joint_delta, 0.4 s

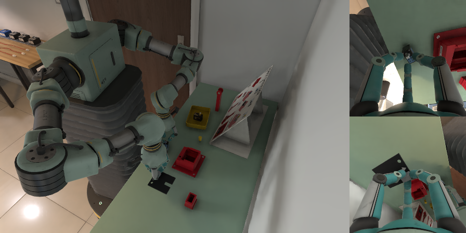R joints 99 54 -111 123 -120 90 109, 410 -261 159, 0 0 -100, -37 93 0, 12, tips 0 -14 146, 11 6 146, -13 7 146. L joints 75 9 -99 112 -141 103 83, 352 -29 69, 0 0 -100, 99 17 0, 22, tips 0 19 146, 17 -10 147, -17 -9 147. Torso joints 415. Base. Camera 639 -656 860, -26 68 -69, 94 33 -3

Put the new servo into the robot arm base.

R500500500500500500500488t499510495i494497497m509490494 L482498488486485486501483t500492500i492505500m508505500 B500500500
